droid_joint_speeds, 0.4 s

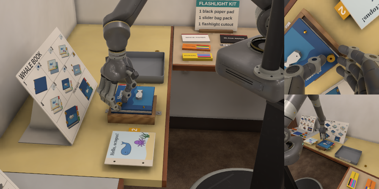R joints -43 39 17 108 -29 40 -32, 347 441 83, 0 2 -100, -6 100 2, 26, tips 0 -26 176, 30 24 178, 0 24 178, -30 24 178. Torso joints 757. Base. Camera -636 1039 804, 69 -50 -52, -59 -81 -1

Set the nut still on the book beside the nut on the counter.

[-0.45, -0.11, -0.52, 0.15, 0.51, -0.34, 1.72, 0.83, 0.000, 0.000, 0.000, 0.000, 0.000, 0.000, 0.000, 0.000, 0.000, 0.000, 0.000, 0.000, 0.000, 0.000, 0.000, 0.000]
